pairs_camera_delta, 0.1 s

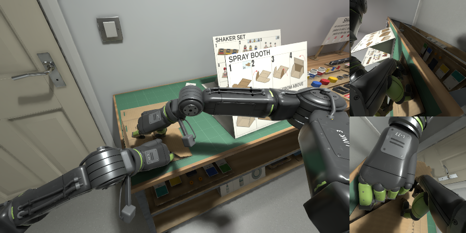R -88 75 538, -15 50 85, -98 5 -21, 18, tips 16 24 106, 17 70 107, 6 44 74, -10 40 66, -22 39 60. L -63 142 509, -16 24 96, -95 22 -21, 14, tips 15 -26 105, 18 -67 105, 7 -44 73, -9 -41 65, -21 -39 58. Base. Head -16 41. Camera 441, 0 -76 -66

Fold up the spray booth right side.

R: position x=-4 y=+9 z=+6 rotation rx=+0.0 ry=-0.1 rz=+0.1 thumb thumb_x=+0 thumb_y=+0 thumb_z=+0 index index_x=+0 index_y=+0 index_z=+0 middle middle_x=+0 middle_y=+0 middle_z=+0 ring ring_x=+0 ring_y=+0 ring_z=+0 little little_x=+0 little_y=+0 little_z=+0 | L: position x=-1 y=+7 z=+6 rotation rx=-0.5 ry=-0.3 rz=+0.3 grip=+3 thumb thumb_x=+2 thumb_y=+2 thumb_z=+2 index index_x=-1 index_y=-3 index_z=+2 middle middle_x=+0 middle_y=+0 middle_z=+0 ring ring_x=+0 ring_y=+0 ring_z=-1 little little_x=+0 little_y=+0 little_z=+0 | base forward=+0 left=+0 turn_left=+0.0 | head pan=+0.1 tilt=+0.0
